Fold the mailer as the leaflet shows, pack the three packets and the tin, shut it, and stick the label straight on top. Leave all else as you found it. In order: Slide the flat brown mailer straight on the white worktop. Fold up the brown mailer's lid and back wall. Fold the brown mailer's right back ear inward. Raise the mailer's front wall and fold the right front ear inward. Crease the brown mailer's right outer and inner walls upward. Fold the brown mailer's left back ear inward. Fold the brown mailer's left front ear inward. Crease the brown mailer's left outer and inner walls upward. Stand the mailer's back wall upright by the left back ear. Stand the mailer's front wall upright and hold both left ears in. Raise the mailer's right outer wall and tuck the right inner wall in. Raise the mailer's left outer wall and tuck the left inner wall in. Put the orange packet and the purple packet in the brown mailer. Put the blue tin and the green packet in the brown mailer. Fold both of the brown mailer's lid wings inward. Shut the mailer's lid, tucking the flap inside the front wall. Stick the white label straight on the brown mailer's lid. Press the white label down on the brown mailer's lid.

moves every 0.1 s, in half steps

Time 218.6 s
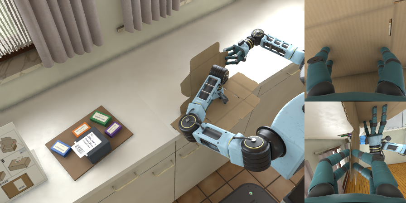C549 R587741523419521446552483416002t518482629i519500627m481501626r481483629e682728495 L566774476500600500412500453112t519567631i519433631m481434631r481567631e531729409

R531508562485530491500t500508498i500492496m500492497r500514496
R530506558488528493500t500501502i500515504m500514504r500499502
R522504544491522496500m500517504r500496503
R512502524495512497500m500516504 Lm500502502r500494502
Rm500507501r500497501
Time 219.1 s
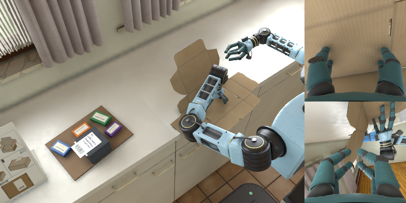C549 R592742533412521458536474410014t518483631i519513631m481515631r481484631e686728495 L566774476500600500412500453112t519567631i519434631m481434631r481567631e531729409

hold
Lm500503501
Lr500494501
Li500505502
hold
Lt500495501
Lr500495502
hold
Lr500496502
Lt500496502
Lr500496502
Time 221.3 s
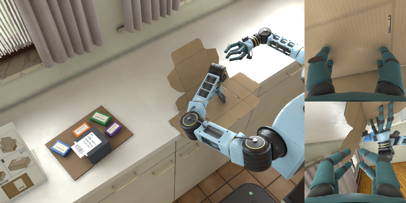C549 R593742533411521459535473410018t518483632i519517631m481517631r481483631e686728495 L564774479500600500408500462112t519565632i519433631m481434631r481566632e532728410

hold
R501514510479512483500 Lt498498501m500502502
R505528519456522466500 Lr500497501
R509538529438530454500
R510544532433534449500 Lt499498500m500502501
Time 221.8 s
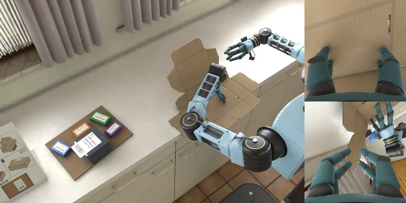C549 R594746537411528463518448417018t518483632i519517631m481517631r481483631e687727495 L564774479500600500408500462112t518565632i519434631m481434632r481565632e532728410

R511544534431534448500 Lt499499500i500507503
R509544533431534448500
R509544533430534446500 Lr500497500
R509544533430534446500 Lt499499500i500507502m500502500
R509542535430536446500
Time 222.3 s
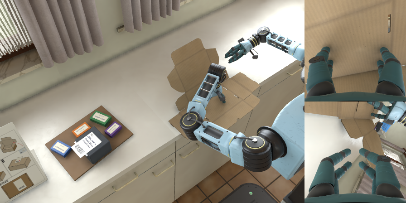C549 R596756543416542466476415453018t518483632i519517631m481517631r481483631e682723497 L564774479500600500407500462112t518565631i519434631m481434631r481565631e531728410

R508540531435534449500 Lr500498501
R506528521453524463500 Lt499500500
R501516512474514478500
R499506504
Lt500499501
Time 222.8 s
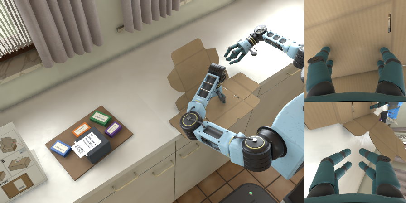C549 R598760547421550465454413480018t518483632i519517631m481517631r481483631e672721497 L564774479500600500407500462112t518566631i519434631m481434631r481566631e531728410

hold
Lt500499501
R491516496503504495500t500506499i500494499m500496500r500505500
R478542487505512488500 L494516500i500507503
R465556476505514486500t500505500i500495500m500496500
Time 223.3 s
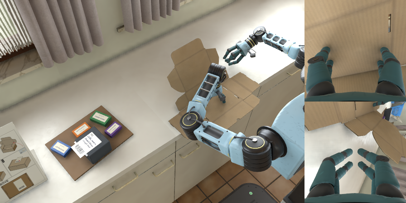C549 R596764546422554468450416480009t518488631i519512631m481514631r481487631e674722497 L564774479500600500407500463112t519566631i519434631m481434631r481566631e532728410

R454552466t500503499i500496499m500496499r500504499 Lr500497502
R449538462t500510496i500484493m500484493r500516493
R447524456502502499500t500503499i500495498m500495498r500505498 Lm500501500
R459514455t500508497i500488495m500488495r500512495
R482508455t500496502i500506503m500504503r500495503
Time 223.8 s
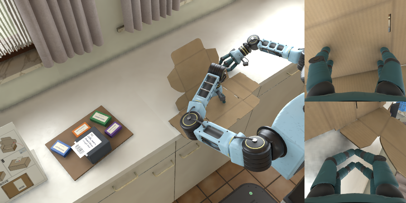C549 R587771538422556472447417481000t518493629i519505629m481506628r481494629e677725496 L564774479500600500407500463112t519566631i519434631m481435631r481566631e532728410

R507500455 Lm500500501
R521490447m500504502 Lr500497501
R529486437i500504501
R531488428r500499500
R525492421
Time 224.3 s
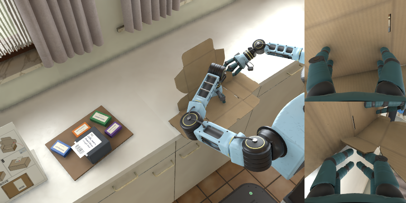C549 R592769527422556473447417481006t518489631i519511631m481510631r481489631e691724495 L564774479500600500407500463112t519566631i519434631m481434632r481566631e532728410

R514496418
R501498417
R489496418
R478494423 Lt499500500i500506502
R467492430 Lm500500499r500497501
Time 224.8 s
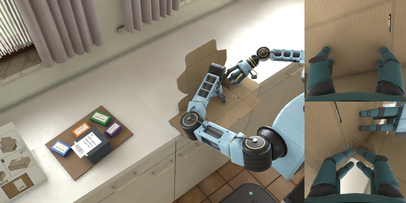C549 R591768510422556472447417481006t518489631i519511631m481511631r481489631e700722492 L564774479500600500407500463112t518566631i519434631m481434632r481566631e532728410

R462492442 Lr500497500
R461492452
R467494467 Lt500499500
R478496479i500499500m500502501
R504498501
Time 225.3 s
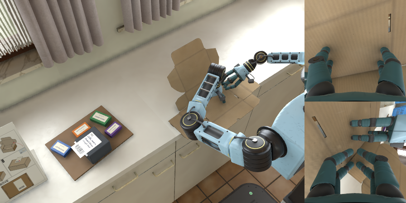C549 R585767503422556472448417481006t518489631i519511631m481510630r481489631e698722493 L564774479500600500407500463112t519566631i519434631m481434630r481566630e532728410

R538498527
R566496549m500502501 Li500507502m500500501r500497502
R582496561
R587496564
R588496568m500500499
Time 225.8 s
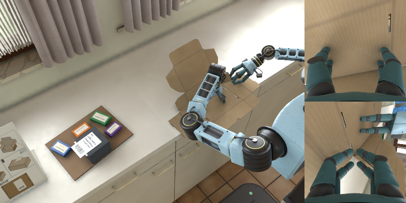C549 R599766513422556472448417481006t518489631i519511631m481512631r481489631e705720490 L564774479500600500407500463112t519566631i519434631m481434631r481566631e532728410

R572498556m500499500
R544498536 Lt499500500
hold
hold
hold
Li500506503
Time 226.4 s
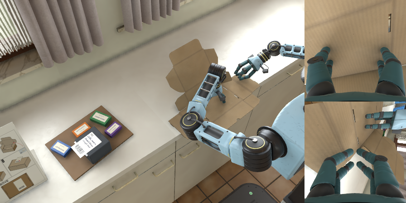C549 R607766519422556472448417481006t518489631i519511631m481511631r481489631e709719489 L564774479500600501407500463112t518566631i519434631m481434631r481566631e531728410

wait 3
R496502501
hold
Lt500499501
Li500507502
hold
R498500499
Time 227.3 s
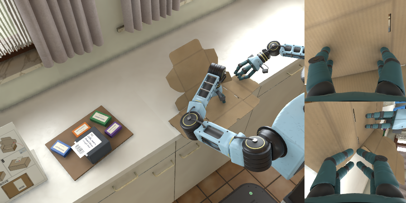C549 R607766519422556472448417481006t518489631i519511631m481511631r481489631e708719489 L564774479500600500407500463112t519566631i519434631m481434631r481566631e532728410

R502500493t500494500i500506500m500506500r500494500
R523498461t500491500i500509500m500509500r500491500 Lm500500499
R548496423i500509500 Lt499499500
R568494396
R577494383
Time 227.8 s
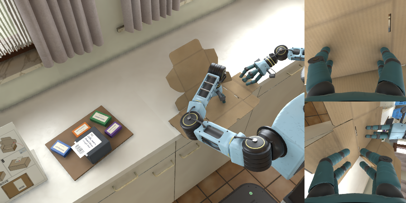C549 R615765507422556473447417481023t518480631i519520631m481519631r481481631e717716484 L564774479500600500407500463112t518566631i519434631m481434630r481566631e532728410

R578494379
R573494376498498501500 Lm500500501
R547498370492490510500
R517504365489482520500
R491510362484476527500
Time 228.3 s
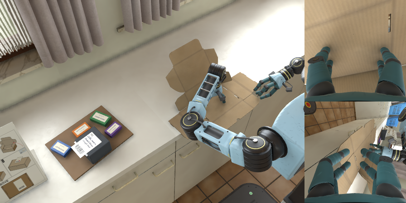C549 R625765481420550467454414481024t518480631i519520631m481520631r481480631e731705470 L564774479500600500407500463112t518566631i519434631m481434631r481566631e532728410

R479514365485474529500 Lt500499501
R473526379486478526500
R466542401489482521500
R459562428 Lm500501500r500496501
R453572454
